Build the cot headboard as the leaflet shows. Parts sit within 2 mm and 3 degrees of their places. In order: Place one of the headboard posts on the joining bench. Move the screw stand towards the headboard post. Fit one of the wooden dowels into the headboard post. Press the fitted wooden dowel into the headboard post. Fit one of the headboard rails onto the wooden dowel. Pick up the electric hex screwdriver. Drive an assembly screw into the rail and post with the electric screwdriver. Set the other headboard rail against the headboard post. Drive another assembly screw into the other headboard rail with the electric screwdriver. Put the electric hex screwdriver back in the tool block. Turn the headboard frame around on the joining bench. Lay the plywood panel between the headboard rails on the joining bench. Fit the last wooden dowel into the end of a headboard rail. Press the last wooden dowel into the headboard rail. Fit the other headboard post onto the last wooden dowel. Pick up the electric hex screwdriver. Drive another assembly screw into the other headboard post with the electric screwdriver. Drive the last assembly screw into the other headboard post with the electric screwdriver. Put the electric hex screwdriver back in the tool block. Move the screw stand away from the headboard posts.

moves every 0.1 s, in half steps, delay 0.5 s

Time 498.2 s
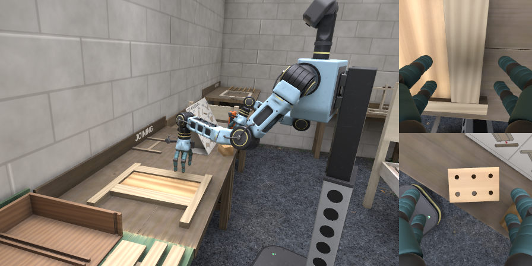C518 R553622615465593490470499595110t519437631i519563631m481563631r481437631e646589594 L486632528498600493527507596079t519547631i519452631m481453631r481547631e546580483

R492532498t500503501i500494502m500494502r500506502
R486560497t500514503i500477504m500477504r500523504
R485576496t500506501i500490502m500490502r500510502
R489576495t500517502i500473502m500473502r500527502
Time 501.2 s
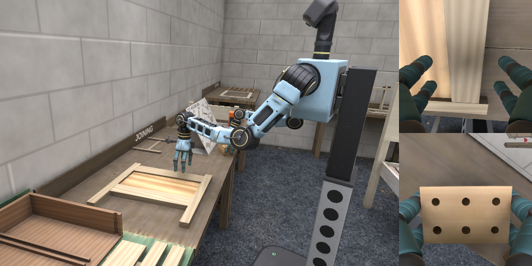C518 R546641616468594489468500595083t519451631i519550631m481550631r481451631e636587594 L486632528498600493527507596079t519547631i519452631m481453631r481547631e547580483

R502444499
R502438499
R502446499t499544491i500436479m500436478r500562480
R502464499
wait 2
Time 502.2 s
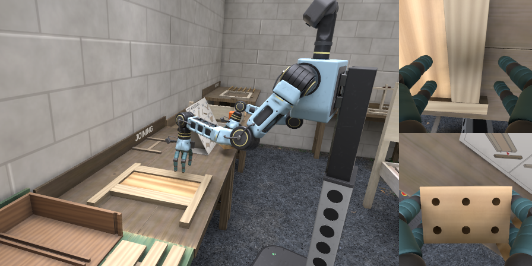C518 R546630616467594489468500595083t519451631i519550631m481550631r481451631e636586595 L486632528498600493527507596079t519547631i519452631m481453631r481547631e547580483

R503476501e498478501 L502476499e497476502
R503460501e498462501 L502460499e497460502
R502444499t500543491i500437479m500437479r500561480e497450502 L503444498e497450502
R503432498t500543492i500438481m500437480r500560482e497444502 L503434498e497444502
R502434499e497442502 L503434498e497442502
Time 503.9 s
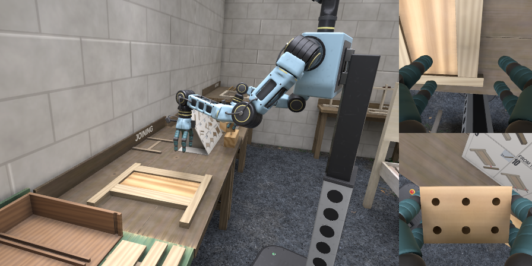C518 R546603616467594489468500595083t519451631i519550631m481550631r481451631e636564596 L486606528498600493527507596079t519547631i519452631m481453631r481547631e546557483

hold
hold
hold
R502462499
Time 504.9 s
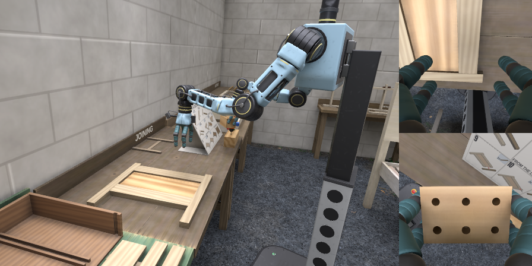C518 R546595616467594489468500595083t519451631i519550631m481550631r481451631e635556596 L486602528498600493527507596079t519547631i519452631m481453631r481547631e546550483

R502394499
R502422499
hold
hold
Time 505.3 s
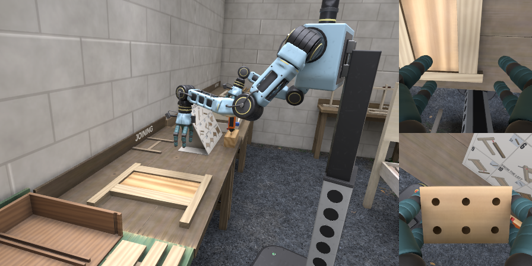C518 R546578616467594490469500595083t519451631i519550631m481550631r481451631e632554599 L486602528498600493527507596079t519547631i519452631m481453631r481547631e546550483

R503492498
R503496498
hold
B501499502
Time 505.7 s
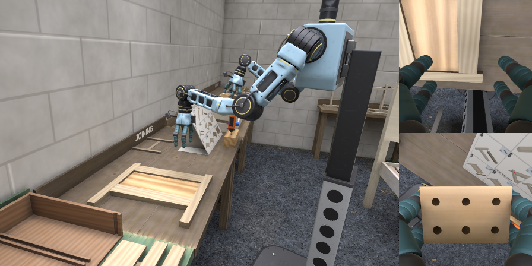C518 R546565616467594490469500595083t519451631i519550631m481550631r481451631e628552601 L486602528498600493527507596079t519547631i519452631m481453631r481547631e546550483

B506494507
B512488515
B518482523
B524477530
B530472536
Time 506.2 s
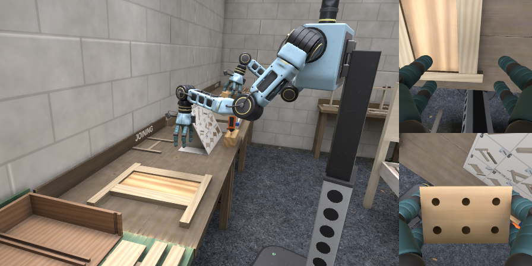C518 R546564616468594489469500595083t519451631i519550631m481550631r481451631e627551601 L486602528498600493527507596079t519547631i519452631m481453631r481547631e546550483

B536468542
B540464548
B543460553
B546458557
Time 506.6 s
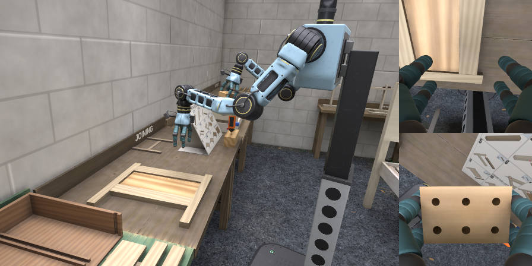C518 R540563617468594488465500594083t519451631i519550631m481550631r481451631e622551607 L484602528498600494523507597079t519547631i519452631m481453631r481547631e546550486

L504498500 B550456559
B551455561
Ri500439481m500439481 B551454562
B551454562
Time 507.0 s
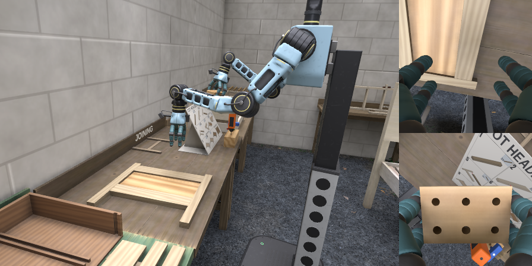C518 R523564626470594484453500588083t519451631i519550631m481550631r481451631e605551625 L478602529499600493511507599079t519547631i519452631m481453631r481547631e545550495

B551455560
B549457558
B545460555
B542462551
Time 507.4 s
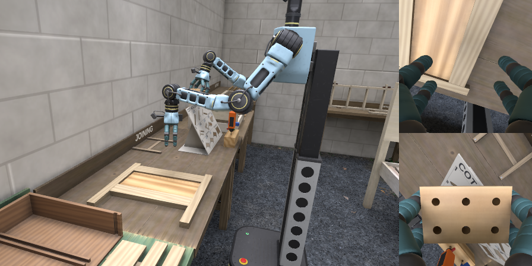C518 R497564632473594479438500579083t519451631i519550631m481550631r481451631e577551646 L471602529500600493493507599079t519547631i519452631m481453631r481547631e543550507

Ri500439482r500559483 B538465546
B533470540
B527475534
B521480527
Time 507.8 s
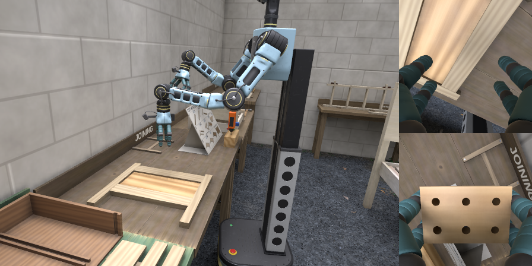C518 R469564634478594474425500566083t519451631i519550631m481550631r481451631e546551662 L462602528502600493474507596079t519547631i519452631m481453631r481547631e537550519

B515485519
B509491511
hold
hold
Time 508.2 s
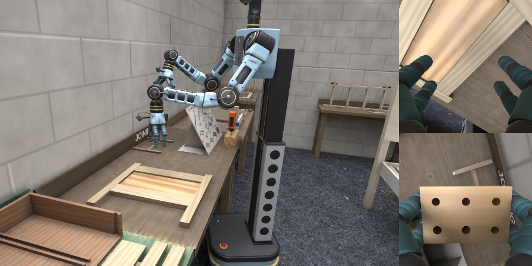C518 R445564631482594471415500553083t519451631i519550631m481550631r481451631e515551671 L456602525503600493460507591079t519547631i519452631m481453631r481547631e531551529

hold
hold
hold
hold
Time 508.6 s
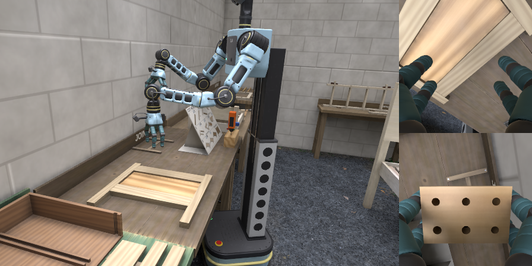C518 R438564629484594470413500549083t519451631i519550631m481550631r481451631e508551673 L454602524503600494455507589079t519547631i519452631m481453631r481547631e530551531

hold
hold
hold
R516524532500488500500
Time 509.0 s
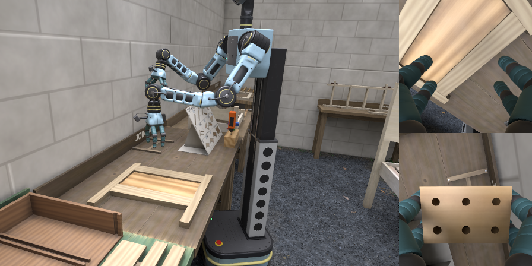C518 R439563628483594470413500549083t519451631i519550631m481550631r481451631e508551672 L454602523503600494455507589079t519547631i519452631m481453631r481547631e529550531

R527550566500474500500
R535572594500464500500
R539578607500460500500
R541580609500460500500
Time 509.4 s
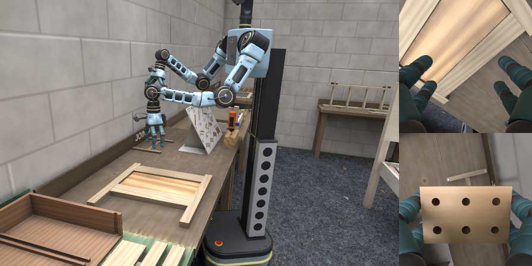C518 R438564628483594470413500549083t519451631i519550631m481550631r481451631e508551672 L454602523503600494455507589079t519547631i519452631m481453631r481547631e529550531

R541580607500460500500
R540580605500460500500
R540582605502460500500
R542582605502460500500
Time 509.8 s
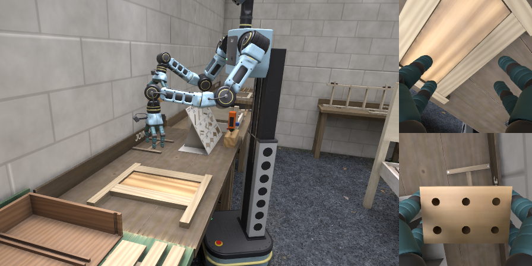C518 R441570636487594469408500539083t519451631i519550631m481550631r481451631e513553679 L454602523503600494455507589079t519547631i519452631m481453631r481547631e529550531

R542582605502460500500
R542580605500460500500
R542580605500460500500
R542580605500458500500
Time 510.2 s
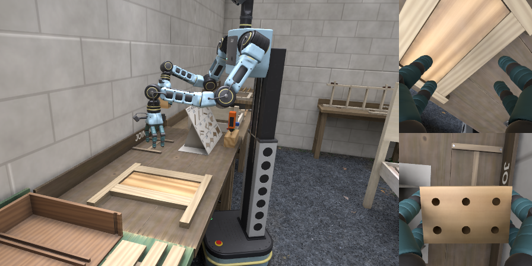C518 R448584653494594466401500517083t519451631i519550631m481550631r481451631e522554691 L454602523503600494455507589079t519547631i519452631m481453631r481547631e529550531

R540580605502458500500
R540580605502460502500
R542580605502460502500
R542580605502460500500
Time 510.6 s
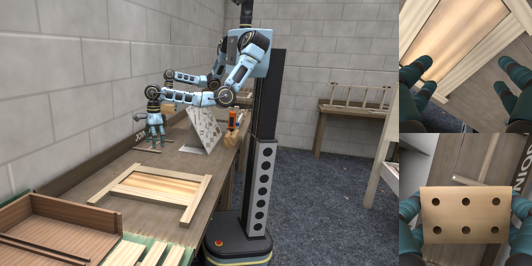C518 R454598670502594466400500495083t519451631i519550631m481550631r481451631e529552700 L454602523503600494455507589079t519547631i519452631m481453631r481547631e529550531

R542580603502460500500
R539580598502460500500
R536578590502464500500
R527576564502474500500
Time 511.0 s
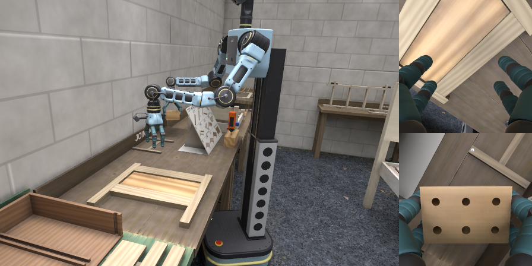C518 R460611687509594467404500472083t519451631i519550631m481550631r481451631e531549707 L454602524503600494455507589079t519547631i519452631m481453631r481547631e529550531

R517568539502484500500
R508546515
hold
R502506498
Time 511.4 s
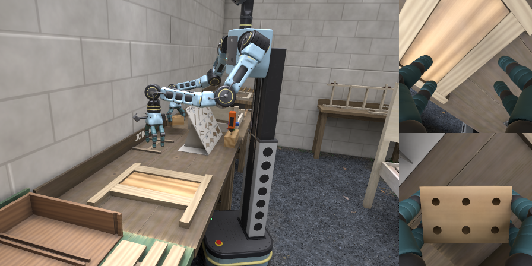C518 R468627706517594470414499449083t519451631i519550631m481550631r481451631e527546709 L454602524503600494455507589079t519547631i519452631m481453631r481547631e529550531

hold
hold
hold
hold
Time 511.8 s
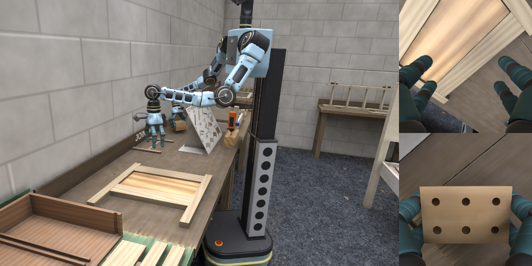C518 R470637713520594472419499441083t519451631i519550631m481550631r481451631e521546705 L454602524503600494455507589079t519547631i519452631m481453631r481547631e529550531

hold
R501496496
hold
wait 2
R502508498
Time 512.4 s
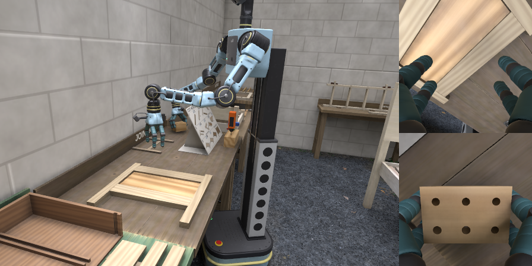C518 R470638713520594472419500441083t519451631i519550631m481550631r481451631e521546705 L454602524503600494455507589079t519547631i519452631m481453631r481547631e529550531

R502516498
R502520498
R502516498
hold
R502502498
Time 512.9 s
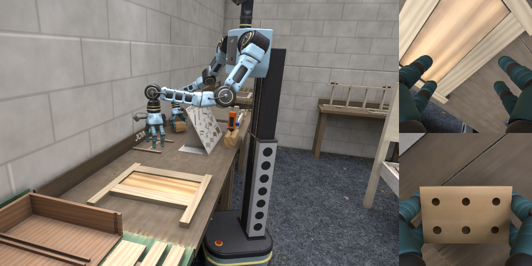C518 R470638713520594472419500441083t519451631i519550631m481550631r481451631e521546705 L454602524503600494455507589079t519547631i519452631m481453631r481547631e529550531

hold
hold
hold
hold
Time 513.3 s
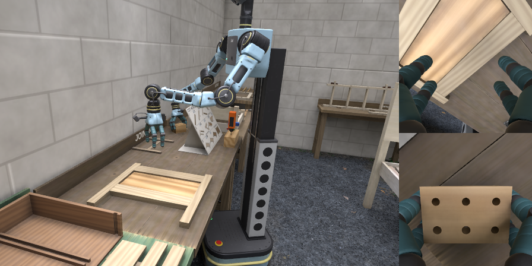C518 R470641713520594472419500441083t519451631i519550631m481550631r481451631e517546703 L454602524503600494455507589079t519547631i519452631m481453631r481547631e529550531

R504500501t500522499i500467497m500467497r500532497
Rt499500500i500501500m500501500r500501500
Rt500498500i500502500m500502500r500498500
Rt500496500i500504500m500504500r500496500
Rt500489500i500509500m500509500r500490500
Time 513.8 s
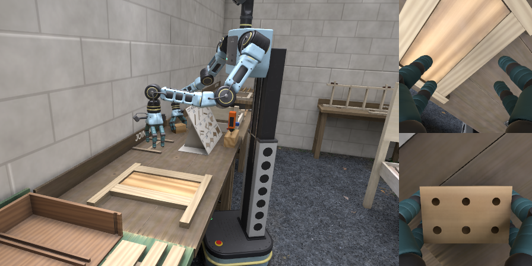C518 R470642712520594473419500441083t519451631i519550631m481550631r481451631e517546703 L454602523503600494455507589079t519547631i519452631m481453631r481547631e529550531

Rt500486500i500512500m500512500r500487500
Rt500491500i500507500m500508500r500491500
Rt500497500m500503500r500496500
Rm500499501
Rt500501501
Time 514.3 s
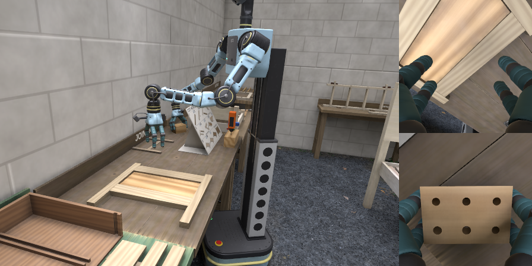C518 R470642713520594472419500441090t519448631i519554631m481554631r481448631e517546703 L454602523503600494455507589079t519547631i519452631m481453631r481547631e529550531

Ri500499500
Rt500501500m500499500
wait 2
R502498498
hold
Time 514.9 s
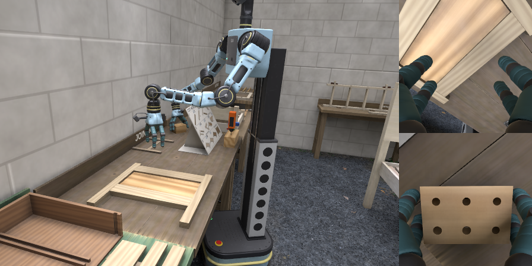C518 R470642713520594472419500441107t519438631i519562631m481562631r481437631e517546703 L454602524503600494455507589079t519547631i519452631m481453631r481547631e529550531

R500484498
R500458498
R502430498
R503412494
R502400486
R499394476
R496388469
R493386465
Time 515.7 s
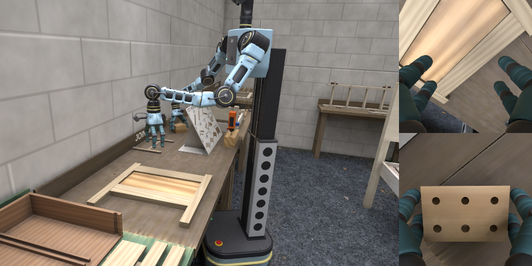C518 R470640713520594472419500441107t519438631i519562631m481562631r481437631e519546704 L454602523503600494455507589079t519547631i519452631m481453631r481547631e529550531

R493384463
R493384463
R496402469
R497438479
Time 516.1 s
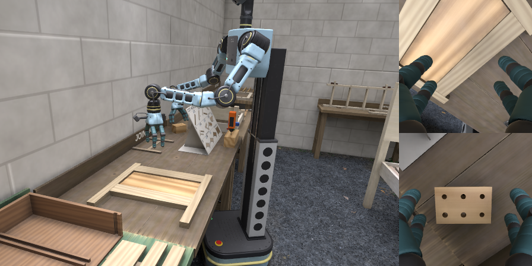C518 R469625711519594473419500441107t519438631i519562631m481562631r481437631e529545711 L454602524503600494455507589079t519547631i519452631m481453631r481547631e529550531

R499470490
hold
hold
R502496498
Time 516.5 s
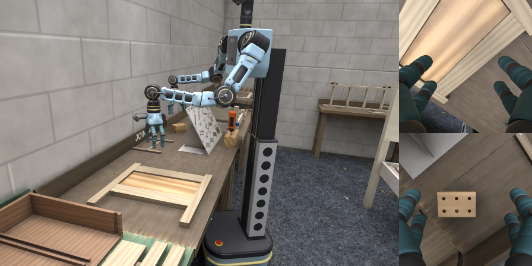C518 R468605705519594473419500441107t519438631i519562631m481562631r481437631e533541717 L454602524503600494455507589079t519547631i519452631m481453631r481547631e529550531

hold
hold
hold
hold
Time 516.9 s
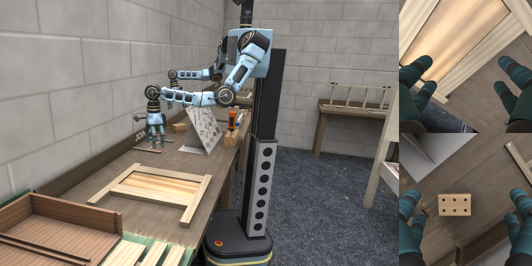C518 R467599703520594473419500441107t519438631i519562631m481562631r481437631e533541717 L454602524503600494455507589079t519547631i519452631m481453631r481547631e529550531

hold
hold
hold
hold
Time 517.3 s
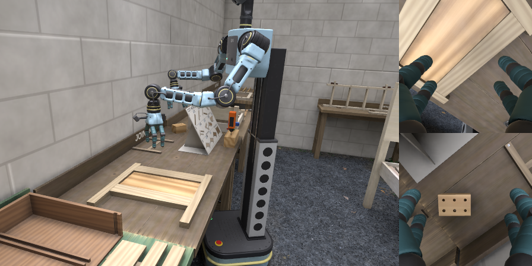C518 R467599703520594472419500441107t519438631i519562631m481562631r481437631e533541717 L454602524503600494455507589079t519547631i519452631m481453631r481547631e529550531

hold
hold
hold
hold
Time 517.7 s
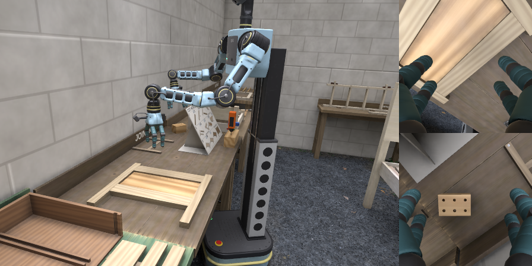C518 R467599703520594472419500441107t519438631i519562631m481562631r481437631e533541717 L454602524503600494455507589079t519547631i519452631m481453631r481547631e529550531

done
